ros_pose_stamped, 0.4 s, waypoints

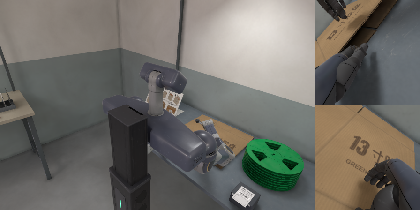R 641 63 71, -7 12 -99, 100 -2 -8, 55, tips 15 12 124, 21 82 125, 4 84 126, -12 82 121, -28 84 110. L 456 170 -24, 11 -5 -99, -90 42 -12, 31, tips 56 -104 74, 27 -143 96, 4 -156 99, -18 -145 97, -39 -120 89. Base. Camera -466 -520 996, 62 63 -46, 72 -69 2
right_pose: {position: {x: 0.6413, y: 0.0630, z: 0.0712}, orientation: {x: -0.715, y: -0.696, z: -0.016, w: 0.070}}
right_gripper: {position: 0.0552}
right_thumb: {thumb_x: 0.0152, thumb_y: 0.0123, thumb_z: 0.1241}
right_index: {index_x: 0.0210, index_y: 0.0815, index_z: 0.1252}
right_middle: {middle_x: 0.0038, middle_y: 0.0835, middle_z: 0.1258}
right_ring: {ring_x: -0.0124, ring_y: 0.0822, ring_z: 0.1212}
right_little: {little_x: -0.0276, little_y: 0.0843, little_z: 0.1095}
left_pose: {position: {x: 0.4559, y: 0.1700, z: -0.0243}, orientation: {x: -0.535, y: 0.842, z: -0.050, w: 0.036}}
left_gripper: {position: 0.0305}
left_thumb: {thumb_x: 0.0560, thumb_y: -0.1039, thumb_z: 0.0741}
left_index: {index_x: 0.0268, index_y: -0.1433, index_z: 0.0963}
left_middle: {middle_x: 0.0044, middle_y: -0.1556, middle_z: 0.0995}
left_ring: {ring_x: -0.0177, ring_y: -0.1448, ring_z: 0.0975}
left_little: {little_x: -0.0393, little_y: -0.1202, little_z: 0.0887}
base: {forward: 0.0000, left: 0.0000, turn_left: 0.000}

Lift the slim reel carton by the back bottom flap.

right_pose: {position: {x: 0.5786, y: 0.0132, z: 0.0946}, orientation: {x: -0.710, y: -0.699, z: -0.074, w: -0.042}}
right_gripper: {position: 0.0551}
right_thumb: {thumb_x: 0.0153, thumb_y: 0.0122, thumb_z: 0.1241}
right_index: {index_x: 0.0210, index_y: 0.0817, index_z: 0.1252}
right_middle: {middle_x: 0.0038, middle_y: 0.0823, middle_z: 0.1255}
right_ring: {ring_x: -0.0123, ring_y: 0.0823, ring_z: 0.1212}
right_little: {little_x: -0.0276, little_y: 0.0845, little_z: 0.1095}
left_pose: {position: {x: 0.4534, y: 0.1701, z: -0.0297}, orientation: {x: -0.536, y: 0.843, z: -0.036, w: 0.024}}
left_gripper: {position: 0.0153}
left_thumb: {thumb_x: 0.0560, thumb_y: -0.1040, thumb_z: 0.0740}
left_index: {index_x: 0.0268, index_y: -0.1413, index_z: 0.0983}
left_middle: {middle_x: 0.0042, middle_y: -0.1462, middle_z: 0.1086}
left_ring: {ring_x: -0.0176, ring_y: -0.1445, ring_z: 0.0976}
left_little: {little_x: -0.0402, little_y: -0.1224, little_z: 0.0855}
base: {forward: 0.0000, left: 0.0001, turn_left: 0.000}
